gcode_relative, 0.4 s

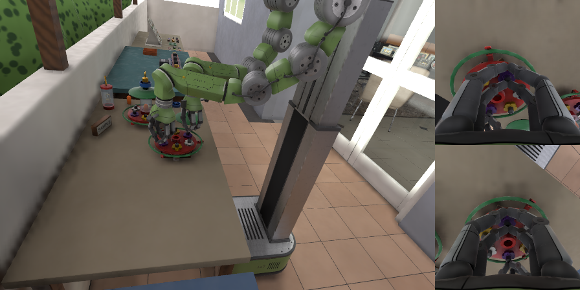R 424 -36 89, -3 7 -100, -51 86 7, 0, tips 18 -7 146, 18 6 146, -18 7 146, -18 -6 145. L 553 53 89, 6 -5 -100, 81 -58 8, 0, tips 18 6 146, 18 -7 146, -18 -6 145, -18 7 146. Base. Camera 544 878 611, -22 -81 -54, -97 18 13

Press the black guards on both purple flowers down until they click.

T1 G91 G1 X-0.7 Y0.0 Z-1.8
T2 G91 G1 X-0.9 Y0.1 Z-12.6
